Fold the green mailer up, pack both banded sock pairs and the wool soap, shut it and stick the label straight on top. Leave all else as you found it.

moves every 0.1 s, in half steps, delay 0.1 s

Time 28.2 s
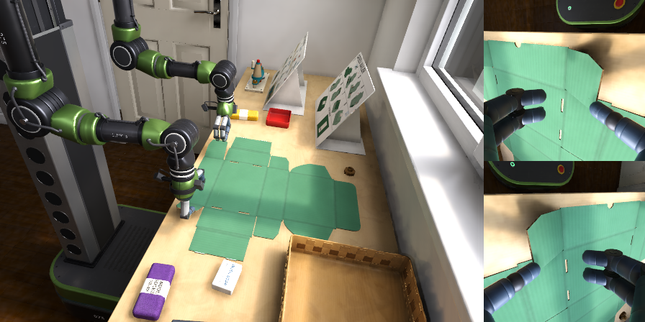C536 R477656421514587546515452586045t500466630i512528631m488528631e386595422 L491656492495587452520548585046t500535630i512472630m488472630e409595531

R513482577t500510498 L483482424t500489498
R513512579 L483510422t500494500
R512536573 L484536428t500500502
R509556565t500495504 L485556437t500505504
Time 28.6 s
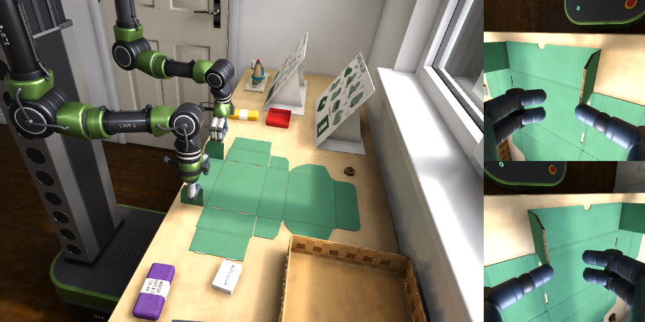C536 R480655434514587547514451586028t500484623i512528631m488528631e388595421 L489655479495587451520549585027t500516623i512472630m488472630e411595531

R508568553t500489507 L486566447t500511507
R505566538t500486507 L493564463t500512506
R505550523t500491503 L497548476t500509503
R500536512t500493502 L496536488
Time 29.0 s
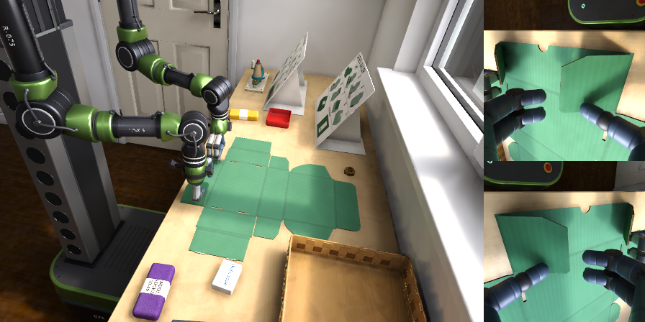C536 R481665441514587548515451586038t500473630i512528631m488528631e390595421 L487665472494587451520549585038t500527630i512472630m488472630e414595529

R497526507t500495501 L493526495t500505501
R497514505t500497500 Lt500503501
L496510499
hold
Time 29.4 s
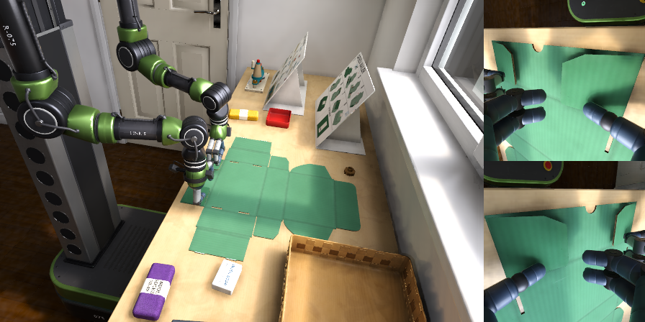C536 R481668442514587548514451586041t500470629i512528631m488528631e391595421 L487668471495587450520550585041t500530630i512472630m488472630e415595529

Lt500503501
Rt500497502 Lt500503502
R500502500t500498502 L500502500
R512478484501500494500 L516478510497500496500
R526450466501500490500 L535450521497500490500
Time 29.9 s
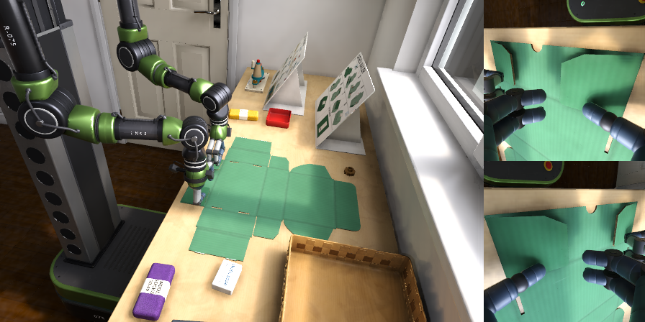C536 R481668442514587547515451586041t500470629i512528631m488528631e392595421 L487668472495587451520549585040t500529629i512472630m488472630e415595529

R539422448498500484500 L557424534496500484500
R548416437498500484500 L568416541496500484500
R561430429496500486500t500502499 L585430543496500486500t500498499
R574454423499500490500 L599452543497500490500t500497498
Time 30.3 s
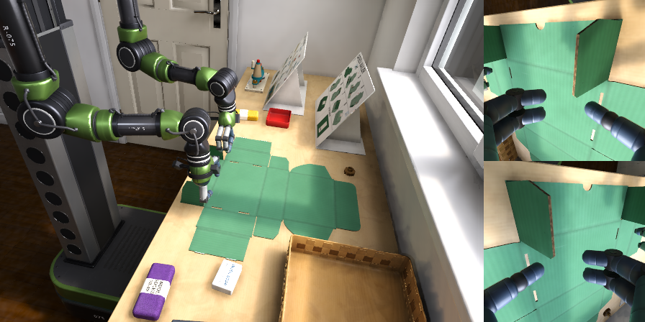C536 R488656433521586547510450586043t500469631i512528631m488528631e391595421 L497656477501586449524550583043t500532631i512472630m488472630e414595529

R588484419t500502499 L611482541499500494500
R591506418499500496500 L615506540
R594518420 L616520538
R592522422 L614524536
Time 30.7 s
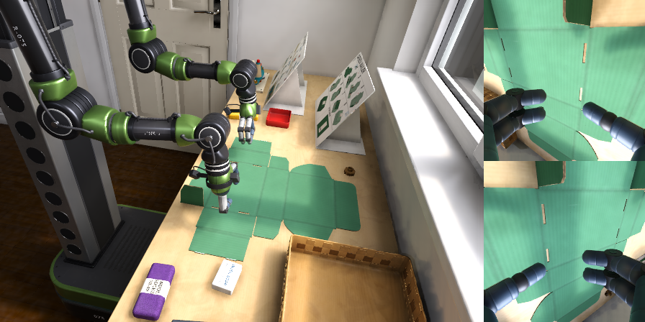C536 R506654417524585547508450586041t500471630i512528631m488528631e408594419 L519654485504585448526550583040t500529629i512472630m488472630e430594524

R590528423 L612528537
R585536427 L606534536
R565556442 L581554527
R541572464 L551572517
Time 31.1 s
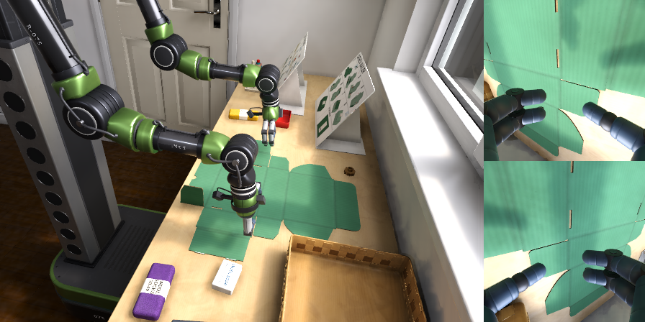C536 R519659406524585547508450586041t500471630i512528631m488528631e422590415 L536659490504585448526550583040t500529629i512472630m488472630e444590523

R518572485 L521572505
R504556501 L506556497
R499532510 L497532490
R498514516 L494514487
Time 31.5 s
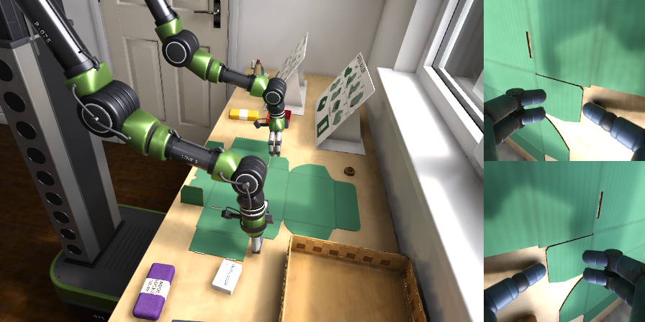C536 R524670402524585547508450586039t500472629i512528631m488528631e431586411 L542670491504585448526550583039t500528628i512472630m488472630e454586522

R499508520 L492508483
R501506522t500497502 L493506481t500503502
R500500516 L494500487t500504503
R500494514t500497503 L494494489
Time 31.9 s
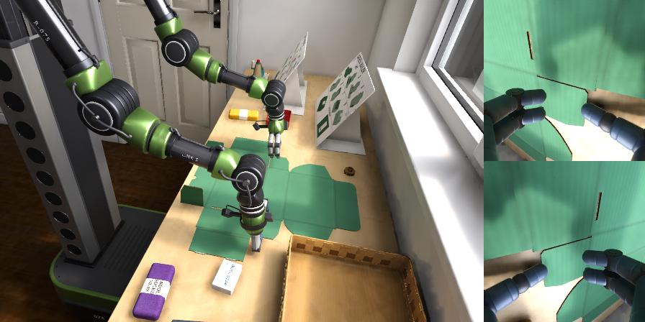C536 R524671404525586545508452587039t500472628i512528631m488528631e432585412 L541671489505586449526548584039t500528627i512472630m488472630e454585521

R499488510t500498503 L495488491498500500500t500502503
R499480510 L497480490
R500468512502500500500t500501501 L496468488
R500456516t500503500 L494456487t500497500
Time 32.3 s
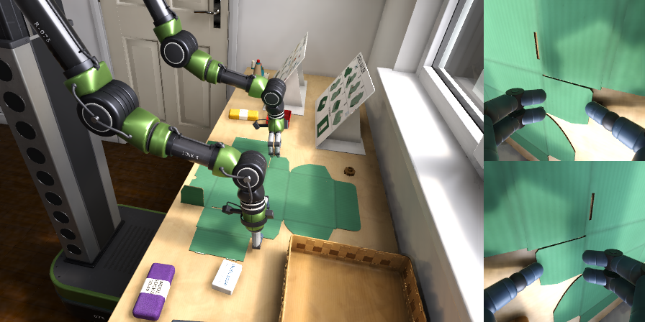C536 R524668405525586545509451587045t500467631i512528631m488528631e431586413 L541669488505586449526549584044t500533631i512472630m488472630e453586520

R501448524t500505499 L491448479t500495499
R503446534t500507499 L490446469t500493499
R506448546t500508498 L488448455t500492498
R508454559t500510497 L486456443t500491498
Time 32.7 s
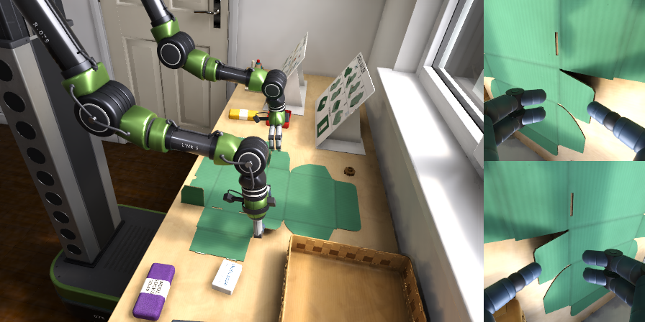C536 R525658409525586545509452587045t500466631i512528631m488528631e428587415 L540658485505586449526548584045t500534631i512472630m488472630e450587520

R510468571 L482466430t500490498
R511484579t500508499 L481484422
R511512579t500503501 L481512420
R510536573t500498503 L481538426
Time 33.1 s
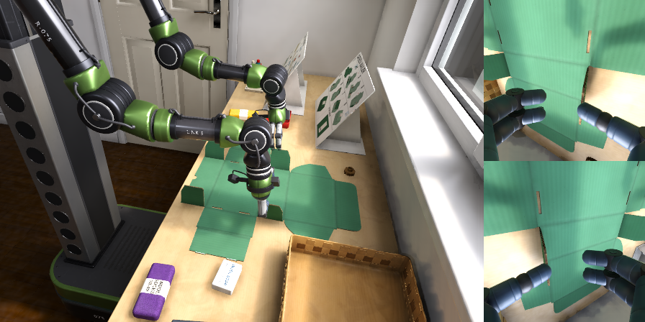C536 R528653421525586545508452587031t500480626i512528631m488528631e430587418 L538653473505586449526548584031t500520626i512472630m488472630e450587516

R507558566t500494504 L483558436t500507504
R504570556t500488506 L483570448t500512507
R504568540t500486506 L489564463t500512505
R504548526t500491503 L493548477t500508503
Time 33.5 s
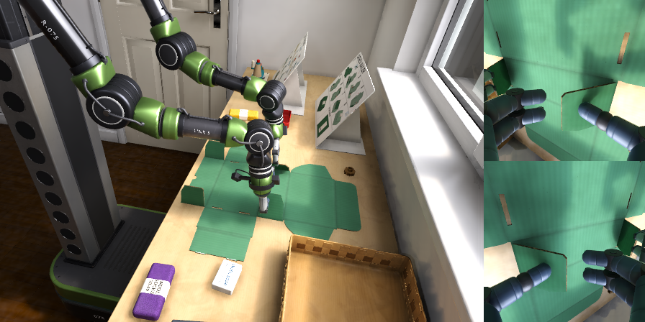C536 R529664431524586546509451587038t500473630i512528631m488528631e433585421 L536664463504586448526549583038t500527630i512472630m488472630e453585512

R500534512t500494502 L494534489t500506501
R495524507t500496501 L493524495
R496514503 L496512499
Rt500497500 L496510499
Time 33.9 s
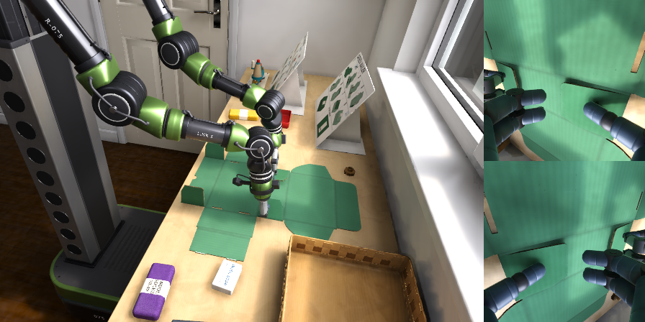C536 R530668432525585546508451587041t500470630i512528631m488528631e435584422 L536668462505585448526549583041t500530630i512472630m488472630e454584510

Rt500497501
R497508505t500497501
Lt500503502
R494500503t500497502 L494502501
R482474488 L488476516
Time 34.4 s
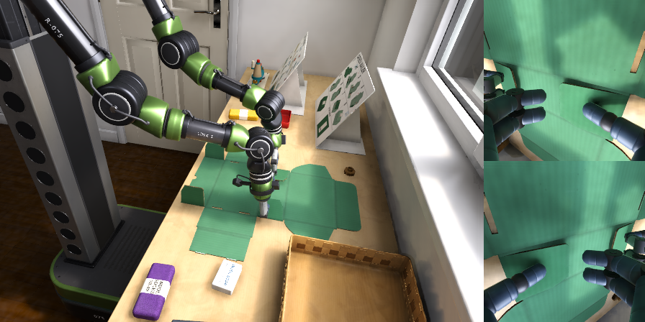C536 R530668432525586545508451587040t500471629i512528631m488528631e435584422 L536668462505586449526548584040t500529629i512472630m488472630e454584510

R466444473 L479444537
R451416454 L472416560
R439408442 L467408577
R431430427t500502500 L465430596t500498499
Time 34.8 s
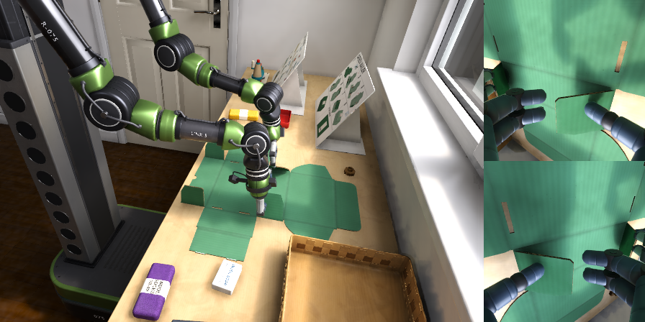C536 R526661428525585546509451587043t500468631i512528631m488528631e428588420 L534661467505586449526549583043t500532631i512472630m488472630e448588515

R427460411t500503499 L465460612t500497499
R423492402 L469492622t500497499
R423510398 L469510624
R423520396 L469520624
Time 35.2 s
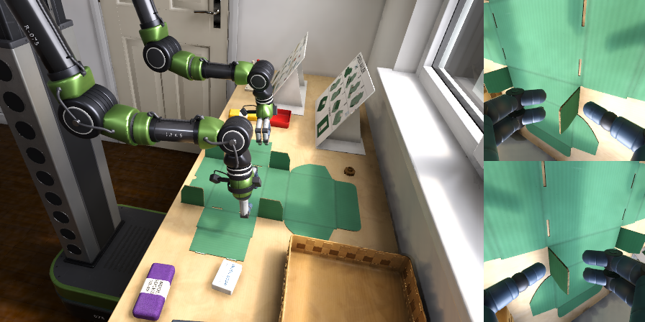C536 R514652414525585546508451587041t500471630i512528631m488528631e416592417 L528652485505585448526549583041t500530630i512472630m488472630e438592523

R423522396 L467522624
R423526398 L467528624
R428534405 L470536617
R443558427 L476556590
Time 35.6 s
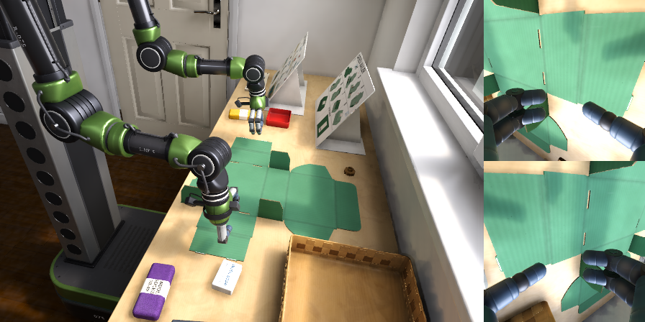C536 R500656396525585547508450586040t500471630i512528631m488528631e407594415 L523656506505585448526550583040t500529630i512472630m488472630e430594528

R463576453 L484576559
R481576480 L491574525
R493558497 L495558505
R499532508 L495532493
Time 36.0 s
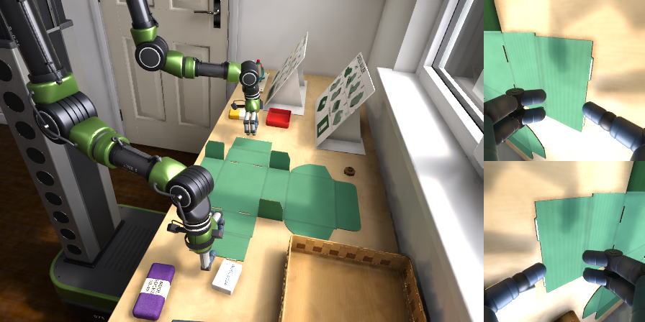C536 R493668386525585547508450586040t500471630i512528631m488528631e405594414 L520668519504585448526550583040t500529630i512472630m488472630e428594530

R502512514 L494514487
R501508520 L492508483t500503501
R501506522t500496502 L493506479t500504502
R501500518 L493500481
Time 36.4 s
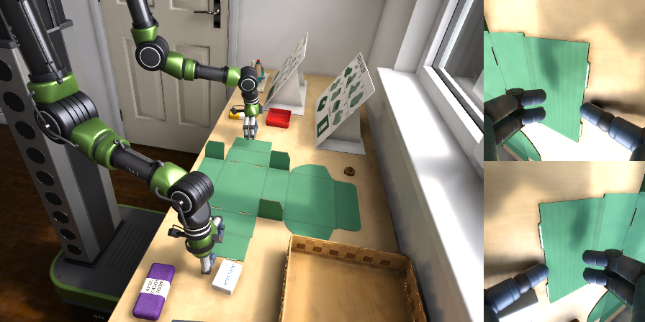C536 R493671387525585545508451587037t500474628i512528631m488528631e406594414 L519671517505586449526549583037t500526628i512472630m488472630e428594530

R500492516t500495503 L494492485t500505503
R500486514 L496486486t500503503
R502478512t500499503 L496478488
R502466514 L496466486
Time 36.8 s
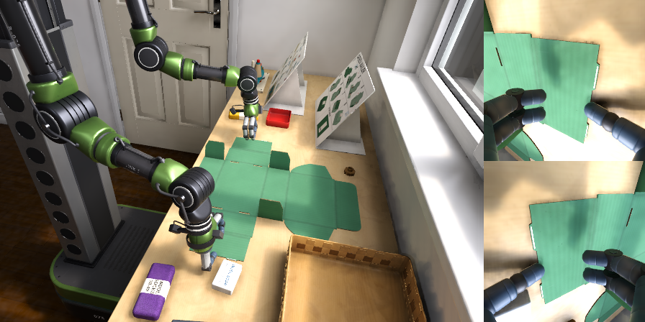C536 R493669389525586545509452587044t500467630i512528631m488528631e405594415 L519669515505586449526548584044t500533630i512472630m488472630e427594529

R502456516t500504500 L496456484t500496500
R502448526t500506499 L492448475t500494499
R505446536t500509498 L489446465t500492498
R509448547t500511497 L489450453t500490498
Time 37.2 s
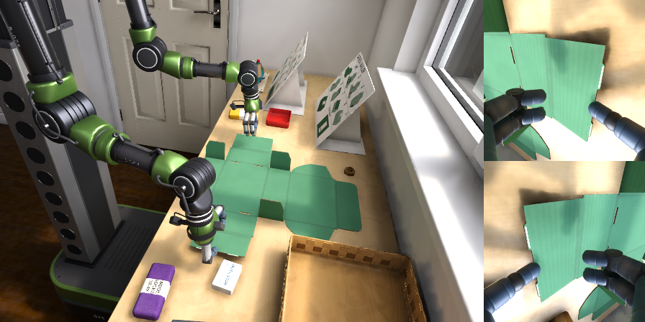C536 R494662391525586545509452587048t500463632i512528631m488528631e403594416 L519662513505586449526548584048t500537632i512472630m488472630e425594529

R512456557t500513496 L488458443t500487497
R514472569t500513496 L486472431t500486497
R514488573t500511498 L483488426t500487498
R509502563 L485502435
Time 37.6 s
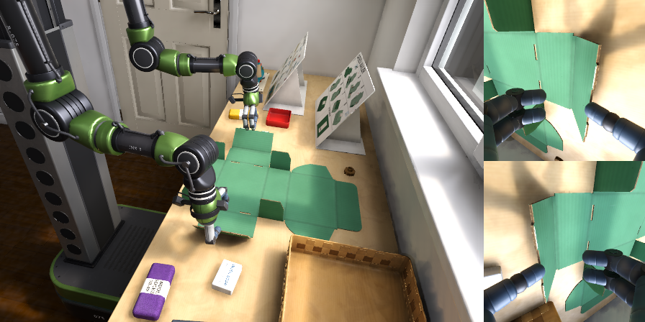C536 R496653399525586544509453588036t500475626i512528631m488528631e402594418 L518653505506586450526547584036t500525627i512472630m488472630e424594528

R505508548t500500503 L485508454t500500503
R500508530t500495505 L488508473t500505504
Rt500491506 Lt500509505
Rt500488506 L493506495t500512506
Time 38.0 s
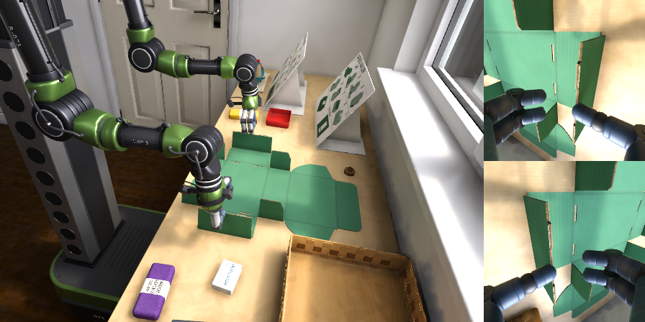C536 R498653406525586545508452587028t500483625i512528631m488528631e402595418 L516653498505586449526548584028t500517625i512472630m488472630e424595528

Rt500486506 Lt500514506
Rt500484507 Lt500516507
Rt500483507 Lt500517507
Rt500482507 Lt500518507
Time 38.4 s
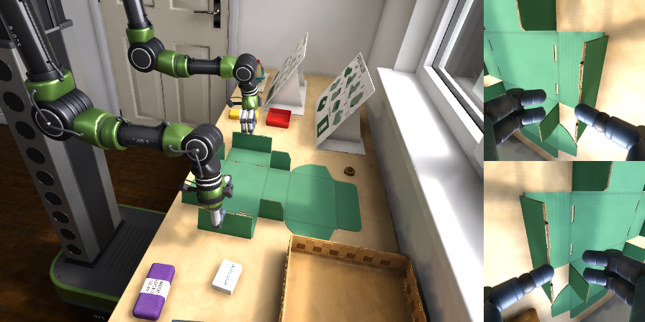C536 R498653406525586545508451587032t500480626i512528631m488528631e402594418 L516653498505586449526548583031t500520626i512472630m488472630e424595528

Rt500481507 Lt500519507
Rt500481507 Lt500519507
Rt500480507 Lt500520507
Rt500480507 Lt500520507
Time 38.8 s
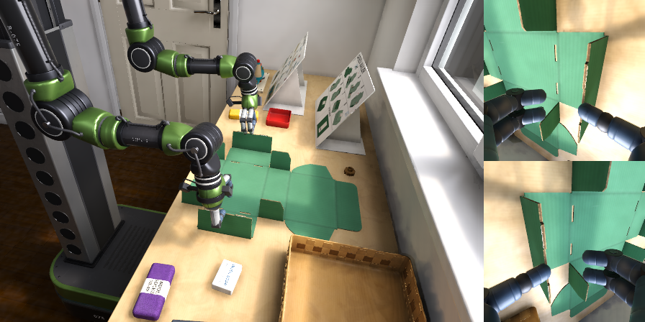C536 R498652406525586545508452587035t500476627i512528631m488528631e402594419 L516652498506586449526548584035t500524627i512472630m488472630e424595527

Rt500479507 Lt500521507
Rt500479507 Lt500521507
Rt500479507 Lt500521507
Rt500479507 Lt500521507
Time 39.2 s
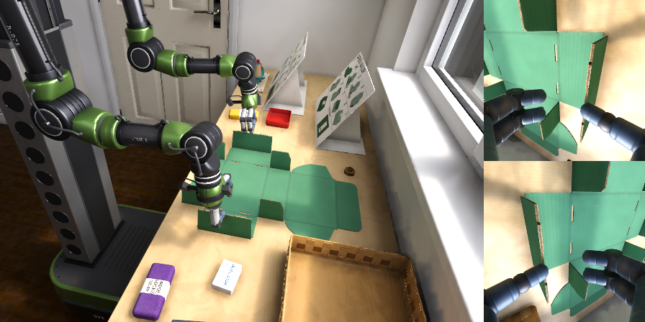C536 R497652406525586544508452588038t500473628i512528631m488528631e402594419 L516651498506586449526548584038t500527628i512472630m488472630e424595527

Rt500479507 Lt500520507
R499520504t500488506i500497500m500497500 Lt500512506i500502500m500502500
R498510502t500500503i500495500m500495500 L498510498t500500503i500505500m500505500
R498494498t500503502i500495500m500495500 L498494502t500497502
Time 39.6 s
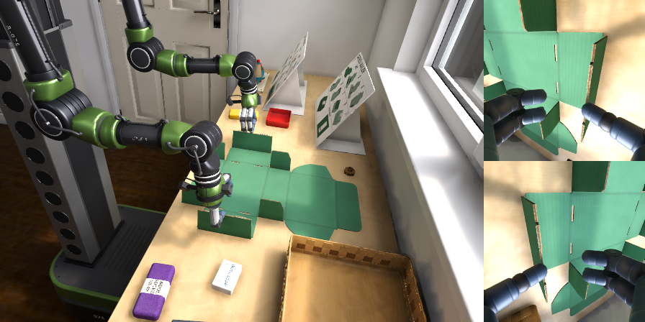C536 R497651406525586544508453588037t500473628i512527631m488527631e402595419 L516651498506586450526547584037t500527628i512473630m488473630e424595527

R495476495t500503501i500495500m500495500 L499476506t500497501i500505500m500505500
R495460493504502499500t500502499i500497499m500497499 L497462508t500498499i500502499m500502499
R494454499511524494500t500508496i500494498m500494498 L491462505499498496500t500491496i500506498m500506498
R495456509525552488500t500510495i500493497m500493497 L480476499503498492500t500488494i500509497m500509497
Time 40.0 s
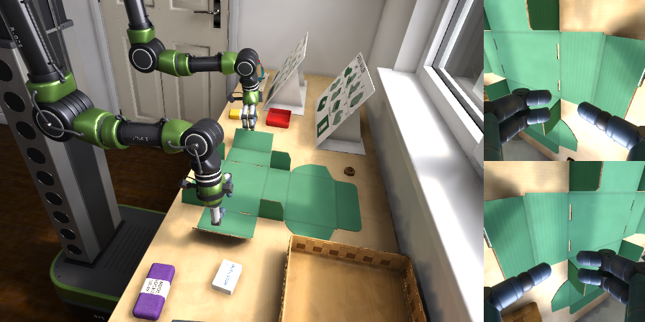C536 R497648405525585546509451587027t500477629i512521630m488521630e402595418 L517648499505586449526549583028t500523628i512478630m488478630e424595528

R496462517536580483500t500499502i500501501m500501501 L472490490506496487500t500501502i500500501m500500501
R499462520542594482500 L470494486506496485500
R507466523544600484500i500504502m500504502 L469494484508496483500
R513468522547602489500 L467494484507496481500
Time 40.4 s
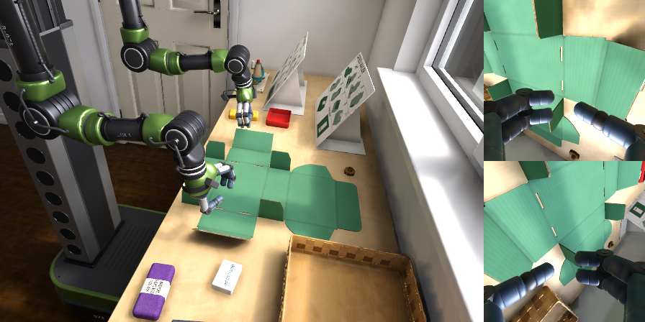C536 R498640408558570541543431558025t500478629i512521630m488521631e391595421 L512645497513587452528543586025t500521629i512479630m488479630e415595529

R523476523550602495500 L465496483509496479500
R531482520553602501500 L463496483509496479500
R541490518553600507500 L463496483509496480500
R549496517554600513500 L463496483509494480500
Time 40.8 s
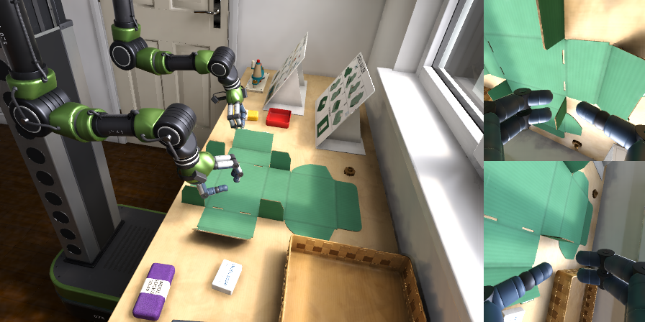C536 R504636411578560518561421501026t500478630i512521631m488521631e388595422 L506645495525587458530534589026t500522629i512479630m488479630e406595532

R553502515553598519500 L463498483509494479500
R551508515554598525500 L463500483509494479500
R548512513551596531500 L463502483509494479500
R546518514550594539500 L463504481511494478500
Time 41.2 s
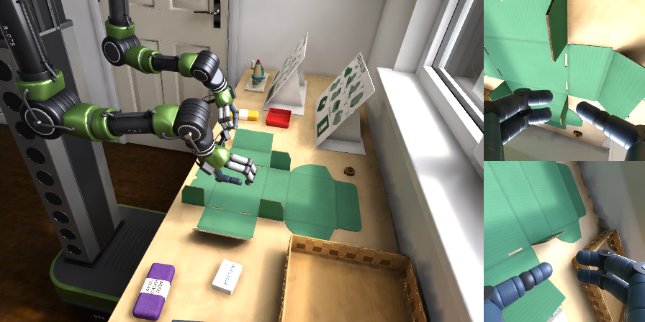C536 R513637413572569493553438443026t500478630i512521631m488521631e397595420 L500644492538585464530525592026t500522629i512479630m488479630e399594538

R544522512549590546500 L463506481511492476500
R540528513548588552500 L465508481513490476500
R538532509546588556500 L467512482513490476500
R536534509547586558500 L469514484513490476500
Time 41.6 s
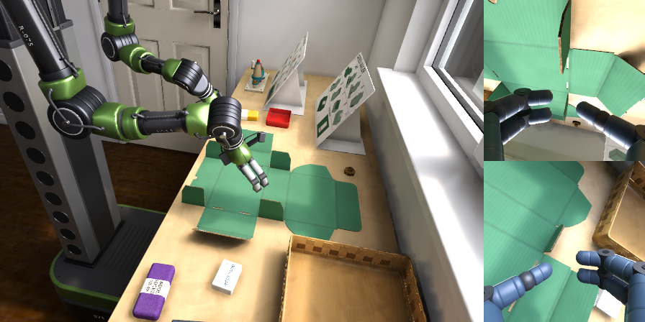C536 R519642415546587484529468410026t500478630i512521631m488521631e411593419 L495645489550582472528515595026t500522629i512479630m488479630e397593543

R533532507544582556500 L474516486511490478500
R531530506542576553500 L476516487509490480500
R521520503530554538500 L482512490506494485500
R510510501517530520500
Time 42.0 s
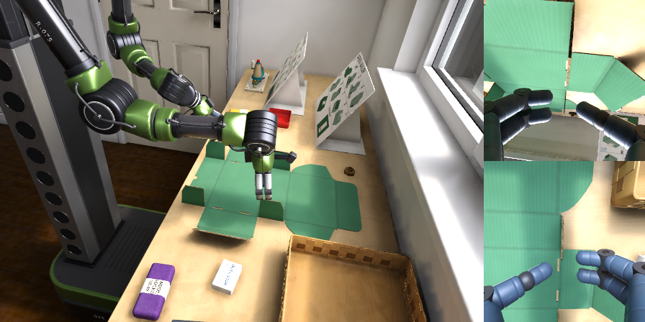C536 R525648416506600497485498401026t500478630i512521631m488521631e434585414 L491648486562576481523505597026t500522629i512479630m488479630e400593547

hold
hold
L498498500
hold
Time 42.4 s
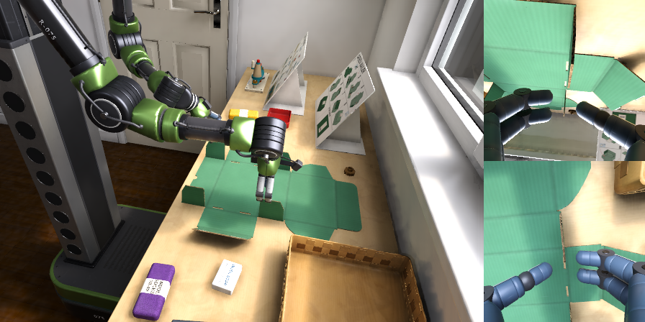C536 R525649416503600499480500402026t500478630i512521631m488521631e435584414 L490649486563575482523504597026t500522629i512479630m488479630e400592548

hold
hold
R500500500 L500500500
hold
L500500500
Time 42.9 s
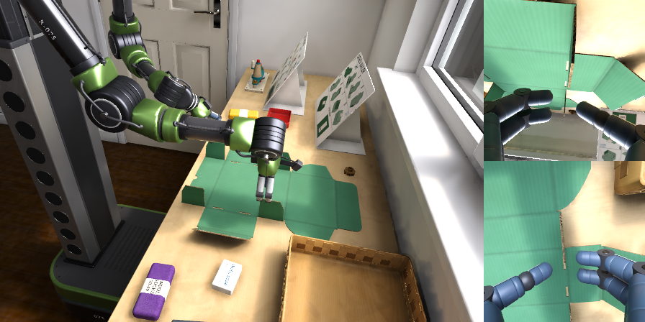C536 R526649416503600499480500402026t500478630i512521631m488521631e435584414 L491649486563575482523504597026t500522629i512479630m488479630e400592548

hold
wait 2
R500522500500500502500t500503500i500498500m500498500 L500520500500500498500t500495500i500505500m500505500
R500546500501500504500t500504498i500497499m500497499 L502542500499500494500
R502566498501500506500t500503500i500497500m500497500 L504560499499500492500t500498499i500501500m500501500
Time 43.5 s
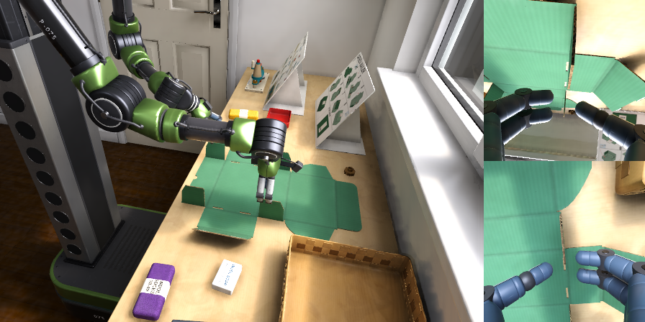C536 R526652416502600500480500402023t500480629i512520630m488520630e437583414 L491652486564575482523504597019t500519629i512482630m488482630e401593547

R502566498501502506500t500503499i500498499m500498499 L504560499499502492500t500495497i500504498m500504498
R502546498t500507497i500495498m500495498 L502542500497502494500t500495500i500505500m500505500
Rt500504500i500495500m500495500 Lt500496501
Rt500503501 Lt500497502i500504501m500504501
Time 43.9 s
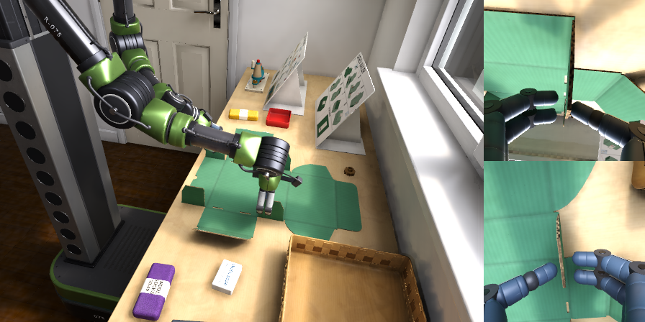C536 R526661416499600500479500402014t500485627i512516629m488516629e441581413 L492660486567572481524504597011t500514628i512486630m488486630e401593546

Rt500502502i500497501m500497501 Lt500496501i500504501m500504501
Rt500504501i500496501m500496501 Lt500495500i500505500m500505500
Rt500504500i500496500m500496500 Lt500495500i500505500m500505500
Rt500505500i500495500m500495500 Lt500495500i500505500m500505500
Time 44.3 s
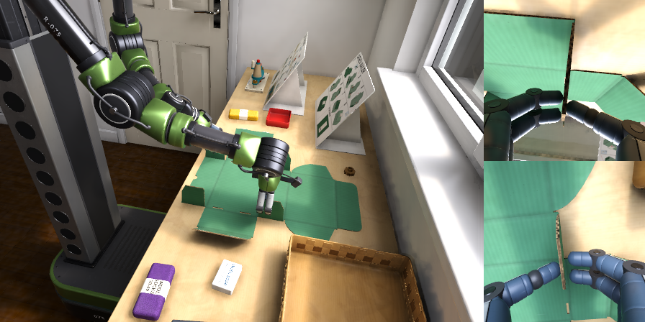C536 R526661416500600500479500402005t500489629i512511631m488511631e441580413 L492660486567572480524504597001t500509630i512491631m488491631e401593546

Rt500505500i500495500m500495500 Lt500499499i500501499m500501499
Rt500504500i500495500m500495500 Lt500494495i500505497m500505497
Rt500503498i500498499m500498499 Lt500489491i500508494m500508494
Rt500508494i500494496m500494496 Lt500486489i500510493m500510493
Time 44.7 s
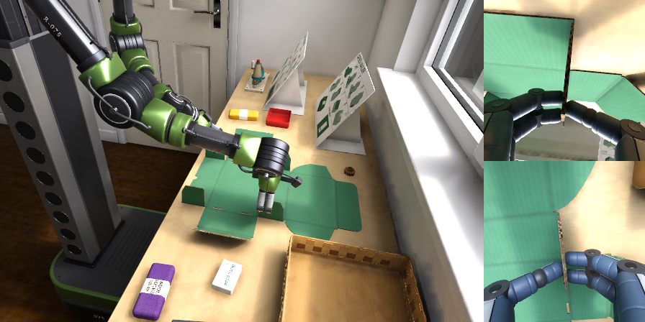C536 R526661416500600500479500402000t500492630i512508631m488508631e441580413 L492660486567572480524504597000t500508629i512492630m488492630e401593546

Rt500513489i500491493m500491493 Lt500487491i500510494
Ri500490493m500490493 Lm500510495
Rt500513491i500490494m500489494
R498504500t500512492 L498506500
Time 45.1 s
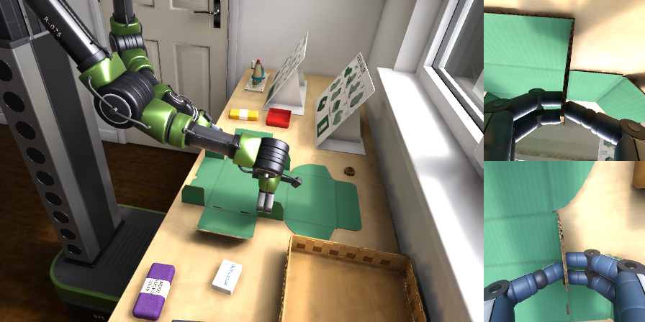C536 R526661416500600500479500402000t500493628i512507630m488508630e441580413 L492660486567572480524504597000t500507628i512493629m488493630e401593546

R498510500 L500512500
R498514500500500498500 L500514500502500502500
R496514503499500494500 L502514502503500506500
R490512503498500486500 L508512501504500516500
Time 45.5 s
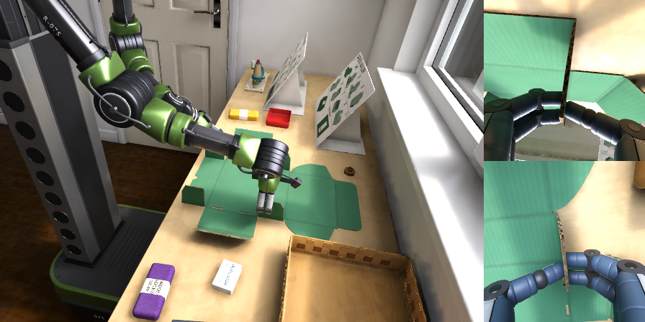C536 R526662416501600500479500402000t500494627i512507629m488508629e441580413 L492660486566572480524504597000t500507627i512493629m488492629e402593545

R484512504495500477500 L514510500506498525500
R477510505493500467500 L522510499509498535500
R469510508492500459500 L528510496510498543500
R465512509492500457500 L530512498511500549500
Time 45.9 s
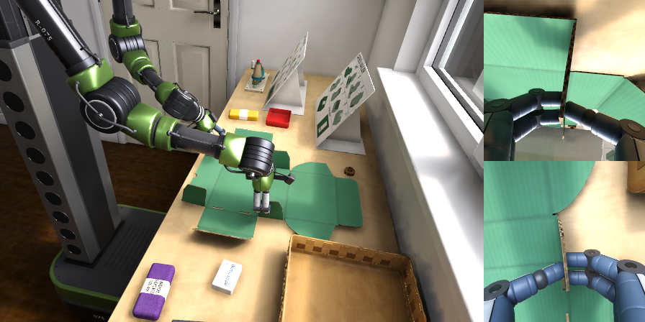C536 R525661416519598496480500402000t500494627i512508629m488508629e428587415 L494660485553583484523504597000t500506627i512492629m488492629e405594539

R463516509492500457500 L534514495511500551500
R461518510492500461500 L536518497511500551500
R461520510494500469500 L536522495511500547500
R469520508495500480500 L524520499506500531500
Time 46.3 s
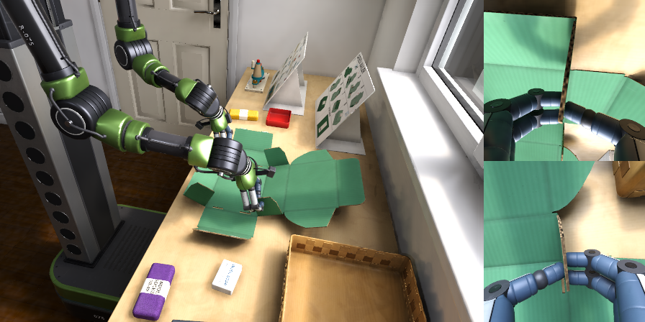C536 R520661417543590491480500402000t500494627i512508629m488508629e410593418 L500661484526596489522505597000t500506626i512492628m488492629e416595528

L512516500504500518500
hold
hold
hold
